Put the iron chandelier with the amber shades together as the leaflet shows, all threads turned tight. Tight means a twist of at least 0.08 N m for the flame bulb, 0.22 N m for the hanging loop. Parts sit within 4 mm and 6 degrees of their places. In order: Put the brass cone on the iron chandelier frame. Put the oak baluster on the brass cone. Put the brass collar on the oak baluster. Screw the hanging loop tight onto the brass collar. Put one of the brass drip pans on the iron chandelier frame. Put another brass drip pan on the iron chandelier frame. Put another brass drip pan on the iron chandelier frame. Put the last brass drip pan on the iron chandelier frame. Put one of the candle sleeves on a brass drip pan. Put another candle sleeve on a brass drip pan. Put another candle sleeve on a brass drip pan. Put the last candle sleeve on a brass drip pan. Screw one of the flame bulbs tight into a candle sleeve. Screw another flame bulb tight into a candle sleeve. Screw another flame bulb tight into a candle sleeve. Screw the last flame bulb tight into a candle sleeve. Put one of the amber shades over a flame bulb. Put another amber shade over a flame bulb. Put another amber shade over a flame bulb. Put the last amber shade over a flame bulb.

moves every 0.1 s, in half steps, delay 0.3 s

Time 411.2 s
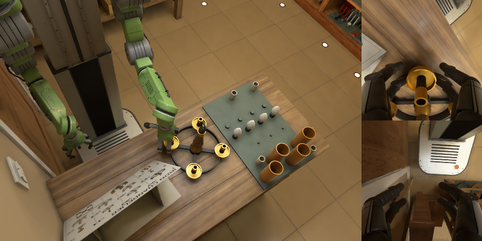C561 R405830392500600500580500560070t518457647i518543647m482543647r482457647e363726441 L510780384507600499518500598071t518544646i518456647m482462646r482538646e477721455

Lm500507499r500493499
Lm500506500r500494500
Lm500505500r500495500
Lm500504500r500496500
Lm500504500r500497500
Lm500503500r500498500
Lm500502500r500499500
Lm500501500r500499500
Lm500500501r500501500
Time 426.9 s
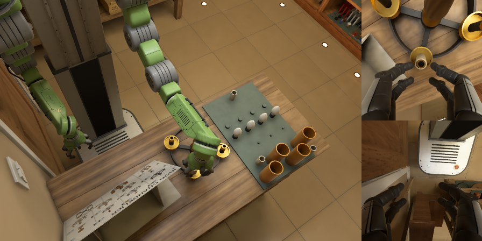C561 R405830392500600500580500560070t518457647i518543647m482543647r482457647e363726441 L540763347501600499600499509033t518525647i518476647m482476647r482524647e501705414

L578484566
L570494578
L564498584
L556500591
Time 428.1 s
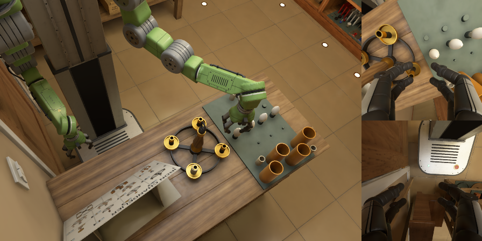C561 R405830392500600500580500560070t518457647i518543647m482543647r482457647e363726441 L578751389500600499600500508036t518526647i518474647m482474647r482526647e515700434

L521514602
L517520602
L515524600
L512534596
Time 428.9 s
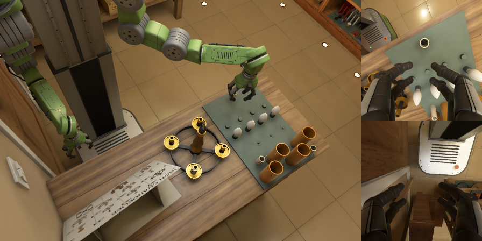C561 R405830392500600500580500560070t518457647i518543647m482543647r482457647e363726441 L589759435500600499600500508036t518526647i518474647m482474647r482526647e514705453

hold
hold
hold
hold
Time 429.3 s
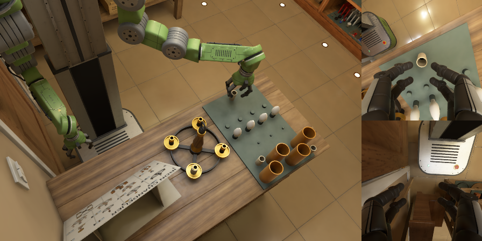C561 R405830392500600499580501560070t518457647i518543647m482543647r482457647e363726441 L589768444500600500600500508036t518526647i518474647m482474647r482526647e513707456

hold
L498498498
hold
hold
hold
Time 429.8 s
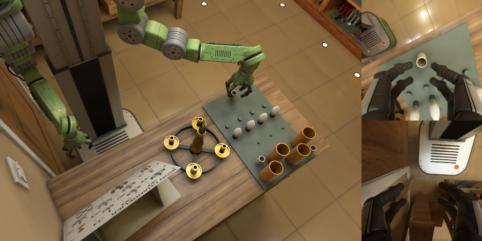C561 R405830392500600499580501560070t518457647i518543647m482543647r482457647e363726441 L589768444500600500600500508036t518526647i518474647m482474647r482526647e513707456

L498516500
L498532500
L498540500
L498536500t500497500i500503500m500503500r500497500
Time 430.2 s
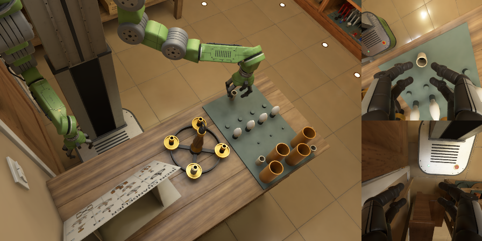C561 R405830392500600500580501560070t518457647i518543647m482543647r482457647e363726441 L589768443500600500600500508036t518526647i518474647m482474647r482526647e513707455

L498522500t500495500i500505500m500506500r500494500
L498508500t500495500i500505500
Lt500495500i500505500m500506500r500494500
Lt500495500i500505500m500506500r500495500
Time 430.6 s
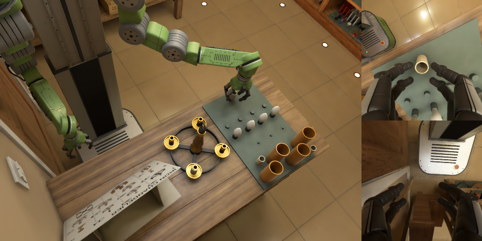C561 R405830392500600499580501560070t518457647i518543647m482543647r482457647e363726441 L589776443500600500600500508033t518524647i518475647m482475647r482525647e513710455

Li500505500
Lt500491497i500514495m500513495r500487495
Lt500483492i500526488m500523488r500476488
Lt500482491i500527487m500522488r500477488
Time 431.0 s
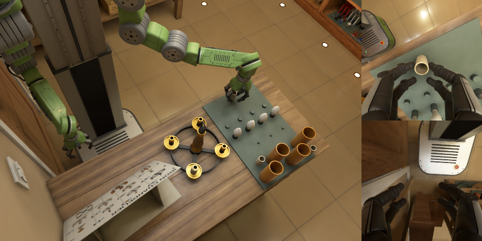C561 R405830392500600499580501560070t518457647i518543647m482543647r482457647e363726441 L589777443500600500600500508024t518519647i518479647m482482647r482518647e513711455

Lt500483493i500524490m500512495r500488495
Lt500485494i500521491m500508497r500491497
L498496500t500485495i500521492r500492497
L496480496t500486495i500520493m500507497r500493497
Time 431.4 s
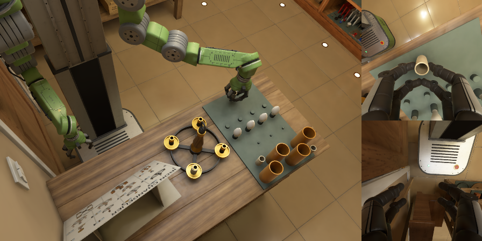C561 R405830392500600499580501560070t518457647i518543647m482543647r482457647e363726441 L589777443500600500600500508020t518518646i518481646m482494641r482505641e513711455

L494458490t500487496i500518494m500506498r500494498
L487440474500502500500t500488496i500517494m500505498r500496498
L481430454500504500500t500490496i500516494m500503499r500497499
L474428437500506500500t500491497i500513496m500501500r500499500
L470432429500506502500t500492497i500512496m500499500r500501500
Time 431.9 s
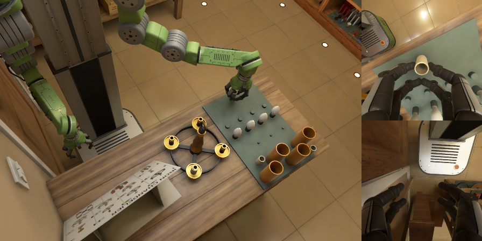C561 R405830392500600499580501560070t518457647i518543647m482543647r482457647e363726441 L589773442500600500600500508021t518518647i518481647m482494643r482506643e513709455

L468440423500508502500t500493498i500511497m500499501
L468444421500508502500i500510497m500498501r500502501
L466450419500508502500
L466456415500508500500t500493498i500509497
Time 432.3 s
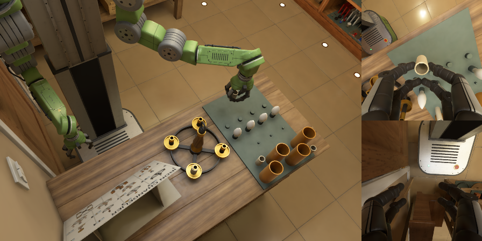C561 R405830392500600499580501560070t518457647i518543647m482543647r482457647e363726441 L584758430501600500600499505022t518518647i518481647m482493643r482507643e510705451

L466474415500508500500t500494498i500508497m500498500r500501500
L466494421498508502500r500502500
L477516445t500495498i500507498m500498501
L487530472t500494498i500508498
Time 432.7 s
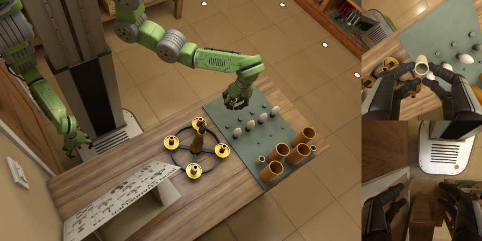C561 R405830392500600499580501560070t518457647i518543647m482543647r482457647e363726441 L578748412501600501600499499022t518519647i518481647m482491644r482509644e509700445

L496522492t500493498i500510497m500502500r500498500
L498508500t500492497i500512496m500504498r500497499
hold
Li500511497m500501500
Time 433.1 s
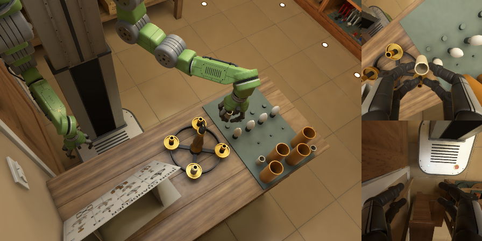C561 R405830391500600500580500560070t518457647i518543647m482543647r482457647e363726441 L573750400500600500600500495022t518519647i518480647m482489645r482510644e509701440

Lt500494498i500510497m500499501r500501500
B498503497
B495509491
B492515484
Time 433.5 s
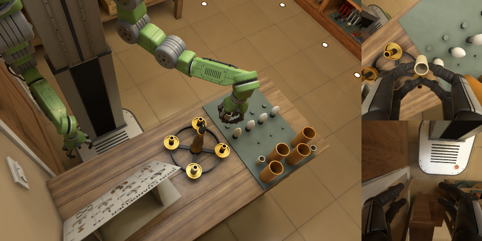C561 R405830392500600500580501560070t518457647i518543647m482543647r482457647e363726441 L573751400500600500600500495022t518518647i518480647m482492643r482508644e509702440

B489521478
L502500508 B485527472
B482533466
B480538460
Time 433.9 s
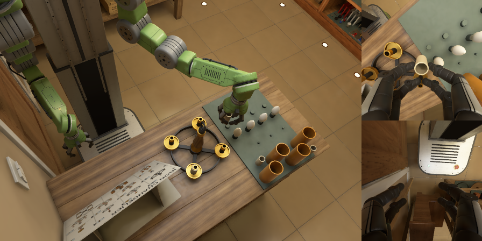C561 R405830395500600500582500558070t518457647i518543647m482543647r482457647e365726446 L573751398500600500600500492022t518518647i518480647m482491644r482509644e510702441

B478544454
B476548450
B474552446
B472556442
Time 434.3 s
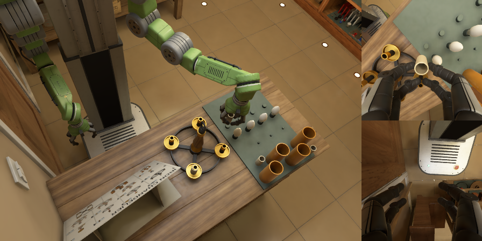C561 R408830411500600500587500549070t518457647i518543647m482543647r482457647e372726465 L575751398500600500598500483022t518518647i518480647m482491644r482509644e516702446

B471559439
B470561437
B469564434
B468565433
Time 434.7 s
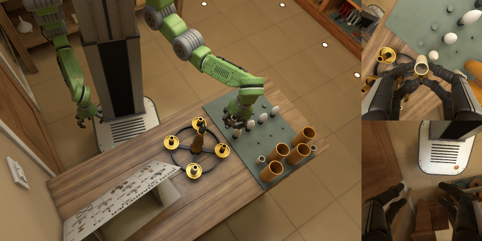C561 R415830434500600500594500535070t518457647i518543647m482543647r482457647e389726494 L577751394500600500594500467022t518518647i518480647m482491644r482509644e528702451

B468566432
B468565433
B469565433
B469564434
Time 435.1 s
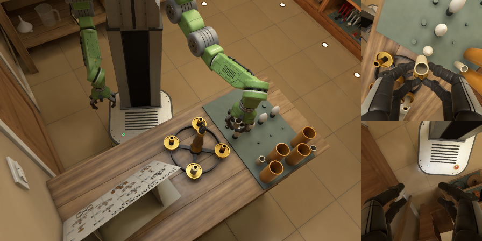C561 R428830461500600500599500516070t518457647i518543647m482543647r482457647e414726525 L580751390500600500586500449022t518518647i518480647m482491644r482509644e543702456

B470562436
B471558439
B472555442
B473552446
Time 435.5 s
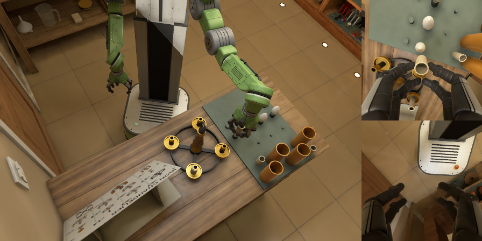C561 R448830485500600500600500495070t518457647i518543647m482543647r482457647e447726550 L582751386500600500574500433022t518518647i518480647m482491644r482509644e558702457

B475549450
B478544454
B481538460
B483533466
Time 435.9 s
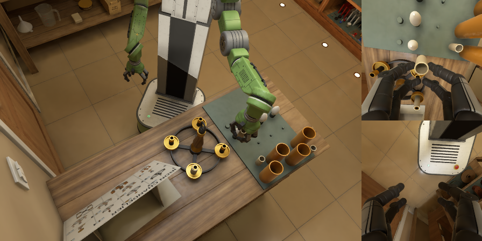C561 R468830503499600500598501478070t518457647i518543647m482543647r482457647e478726567 L583751381500600500561500421022t518518647i518480647m482491644r482509644e572702456

B485527472
B488521477
B492515484
B495509491
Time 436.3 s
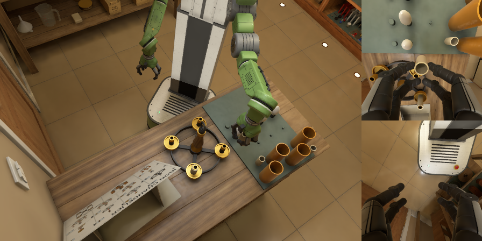C561 R484830513499600500594501466070t518457647i518543647m482543647r482457647e502726575 L584751378499600500551500414022t518518647i518480647m482491644r482509644e581702453

hold
hold
hold
hold
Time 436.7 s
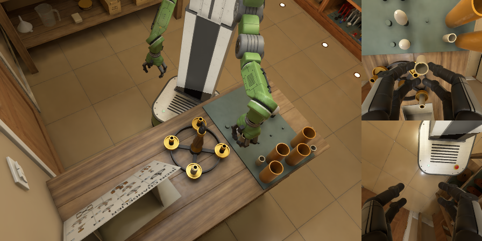C561 R491830517499600500592501461070t518457647i518543647m482543647r482457647e513726578 L583751376500600500546500411022t518518647i518480647m482491644r482509644e585702452

hold
hold
hold
hold
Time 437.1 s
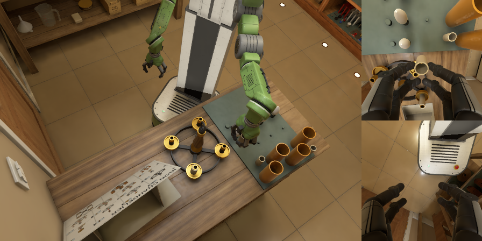C561 R491830517500600500592500461070t518457647i518543647m482543647r482457647e512726578 L583751376500600500546500411022t518518647i518480647m482491644r482509644e585702452

hold
L476500499
L452502493
L428504486
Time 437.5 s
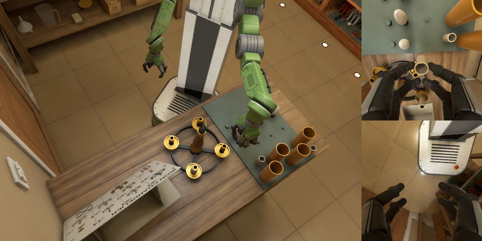C561 R491830517499600500592501461070t518457647i518543647m482543647r482457647e512726578 L583751376500600500546500411022t518518647i518480647m482491644r482509644e585702452

L416506482500502500500
L432516488
L458526495498500500500
L482520500
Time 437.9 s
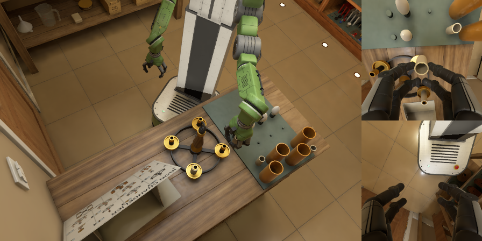C561 R491830517499600500592501461070t518457647i518543647m482543647r482457647e512726578 L574752374500600500547500411022t518518647i518480647m482491644r482509644e582702450

hold
hold
hold
hold
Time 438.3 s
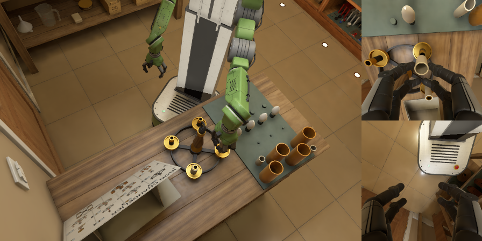C561 R491830516500600500592500461070t518457647i518543647m482543647r482457647e512726578 L564756372501600500546500411022t518518647i518480647m482491644r482509644e578704447

L504500502
L508502504
L510502504
L510502506
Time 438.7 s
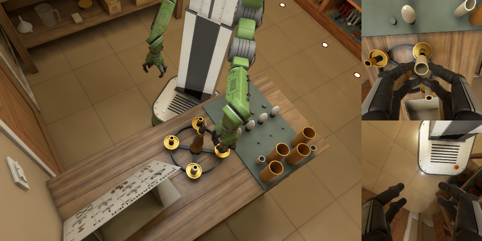C561 R491830517499600500592500461070t518457647i518543647m482543647r482457647e512726578 L564757372500600500546500411022t518518647i518480647m482491644r482509644e578704447

L510502506500500502500
L510504506
L506506504
L502508502
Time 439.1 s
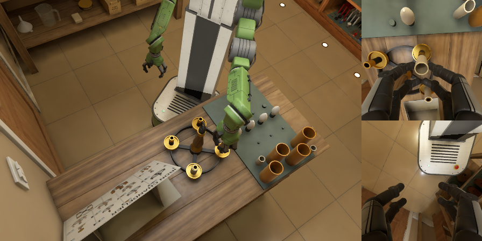C561 R491830517500600500592500461070t518457647i518543647m482543647r482457647e512726578 L565757372500600500546500411022t518518647i518480647m482491644r482509644e579704448

L500508502
L500508502
hold
hold
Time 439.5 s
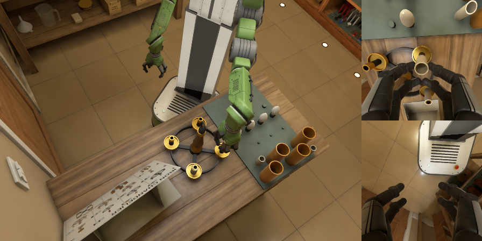C561 R491830517499600500592500461070t518457647i518543647m482543647r482457647e512726578 L567759373499600500546500411022t518518647i518480647m482491644r482509644e579705449

hold
L500516502
L500534502
L500542502
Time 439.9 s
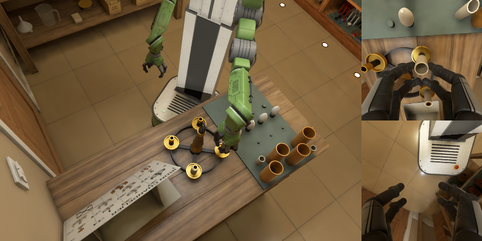C561 R491830517499600500592500461070t518457647i518543647m482543647r482457647e512726578 L567760373499600500546500411022t518518647i518480647m482491644r482509644e579706449

L500538502
L500532502
L500522504t500496499i500508498
L502510504t500499499i500503499
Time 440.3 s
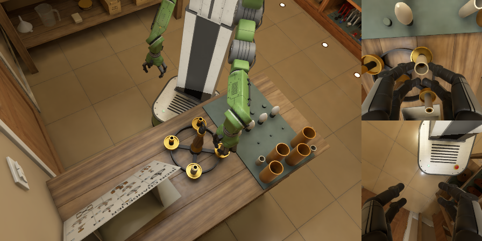C561 R491830517499600500592500461070t518457647i518543647m482543647r482457647e512726578 L566766373499600500546501411022t518518647i518480647m482491644r482509644e579708449

Lt500501500i500499500
L500500502t500501500i500498500m500498500r500502500
Lt500501500i500498500m500497500r500503500
L500498502t500502500i500498500m500496500r500504500
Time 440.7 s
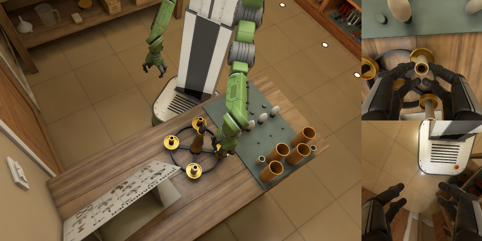C561 R491830517499600500592500461070t518457647i518543647m482543647r482457647e512726578 L567772373499600500546500411023t518519647i518480647m482491644r482509644e579710449

Lt500505500i500495500m500492501r500509501
Li500496500m500489502r500510502
Li500499500m500490502r500510503
Lm500493502r500507502
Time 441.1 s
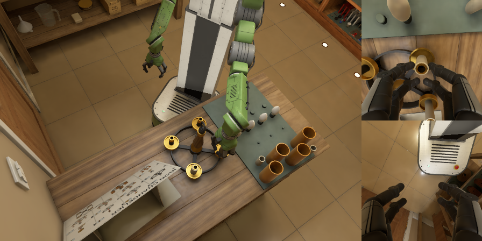C561 R491830517499600500592500461070t518457647i518543647m482543647r482457647e512726578 L566772373499600500546500411027t518521647i518478647m482489644r482511644e579710449

Lm500496501
hold
Lt500499500m500498500
Lr500501500
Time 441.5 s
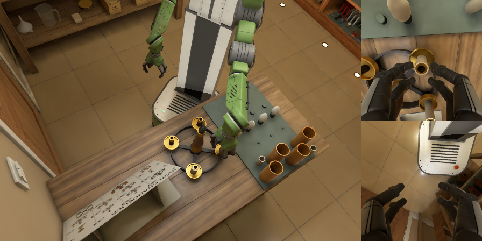C561 R491830517499600500592500461070t518457647i518543647m482543647r482457647e512726578 L567772373499600500546500411034t518525647i518475647m482479646r482521646e579710449

hold
L500494502
L502476502
L508454502500502500500t500502500i500499500m500499500r500502500
L532436503500504500500
L558428507500508500500
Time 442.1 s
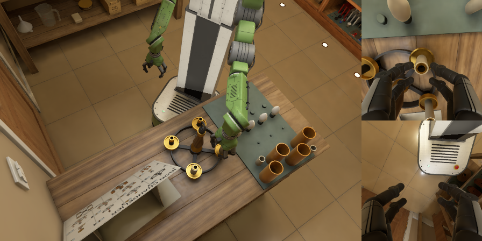C561 R491830517499600500592500461070t518457647i518543647m482543647r482457647e512726578 L567771373499600500546500411033t518524647i518475647m482475647r482524647e579710449

L580436508500512500500
L594448508502516500500
L602460509502518498500
L604464509500518498500
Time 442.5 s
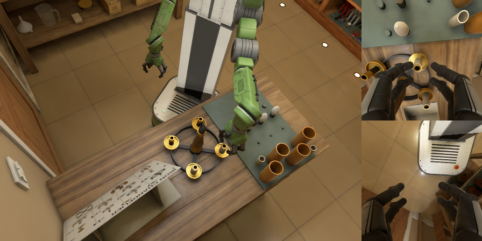C561 R491830517500600500592500461070t518457647i518543647m482543647r482457647e512726578 L575757374499600499542499409035t518526647i518475647m482475647r482526647e582706450

L604470511502518498500
L604472511502520498500
L604476509500520498500
L606478509500518498500
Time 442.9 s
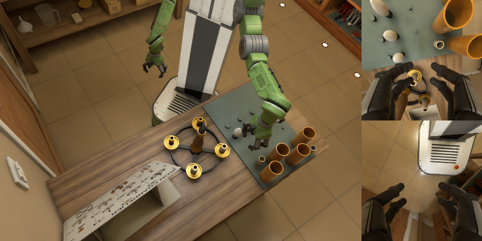C561 R491830517499600500592500461070t518457647i518543647m482543647r482457647e513726578 L597749375499600499530500404035t518526647i518475647m482475647r482526647e589701451

Re500500500 L606480509500518498500e542470491
L606482507500520500500
L606484505500520500500
L606486503500518498500
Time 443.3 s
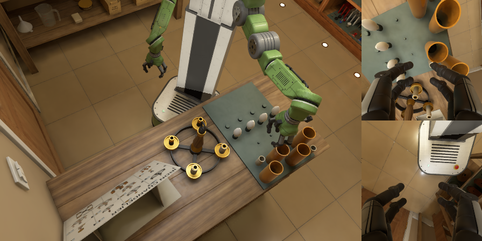C561 R491830517500600500592500461070t518457647i518543647m482543647r482457647e513726578 L620744377499600500516500401035t518526647i518475647m482475647r482526647e598696450

L606492503500518498500
L606498503498518498500
L604506503498518498500
L602514503498518498500
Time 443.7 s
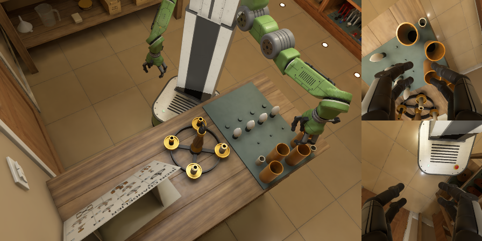C561 R491830517499600500592500461070t518457647i518543647m482543647r482457647e513726578 L643741378499600501501501400035t518526647i518475647m482475647r482526647e608690447

L594534502498518498500
Re500500500 L580558502498514496500e548516483
L552580503498508496500
L526592501
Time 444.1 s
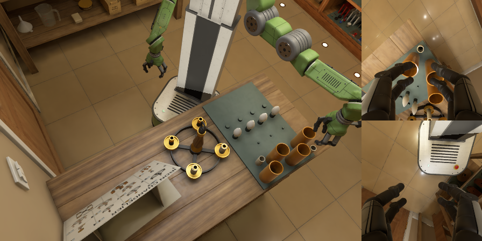C561 R491830517499600500592500461070t518457647i518543647m482543647r482457647e513726578 L666744379499600500487500401035t518526647i518475647m482474647r482526647e621685442

L506582502
L498562500
L496532500
L496510500
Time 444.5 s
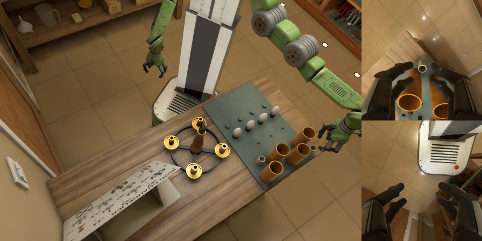C561 R491830517499600500592501461070t518457647i518543647m482543647r482457647e513726578 L676762379499600501481501402035t518526647i518475647m482474647r482526647e629689439

hold
hold
L498516502
L498534500
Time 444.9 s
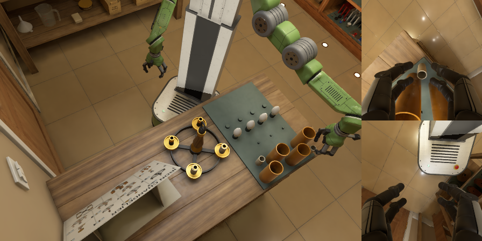C561 R491830517499600500592501461070t518457647i518543647m482543647r482457647e513726578 L676768379500600500482500402035t518526647i518475647m482474647r482526647e629692439

L498540500
L498534500t500496500i500504500m500504500r500497500
L498522502t500494500i500506500m500506500r500492500
L498508502t500494500i500506500r500493500
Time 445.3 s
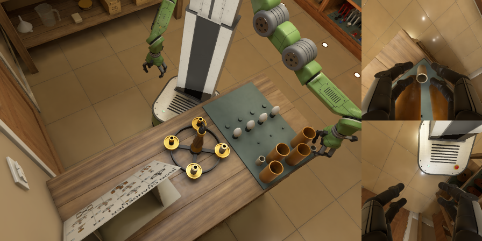C561 R491830517499600500592501461070t518457647i518543647m482543647r482457647e513726578 L676773378500600500482500402035t518526647i518475647m482474647r482526647e629693438

Lt500494500i500506500m500506500
Lt500498500i500502500m500502500
Lt500495498i500508497m500509497r500492497
Lt500490496i500515494m500516494r500484494
